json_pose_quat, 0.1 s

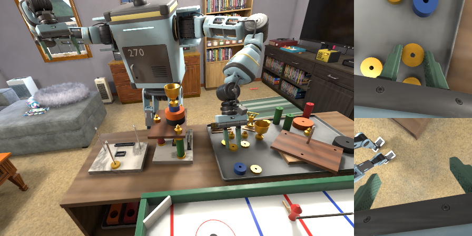R 362 -266 1200, 13 22 -97, 88 -47 1, 110. L 479 477 846, 47 14 -87, 27 -96 0, 34. Base. Camera 1020 423 1301, -82 -25 -52, -23 97 -10
{"right": {"position": [0.362, -0.266, 1.200], "rotation": [0.063, -0.849, -0.512, -0.114], "gripper": 0.110}, "left": {"position": [0.479, 0.477, 0.846], "rotation": [0.037, -0.959, -0.133, -0.249], "gripper": 0.034}, "base": [0.000, 0.000, 0.000]}

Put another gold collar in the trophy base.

{"right": {"position": [0.361, -0.266, 1.200]}, "left": {"position": [0.483, 0.471, 0.891], "rotation": [0.043, -0.955, -0.158, -0.249], "gripper": 0.032}}
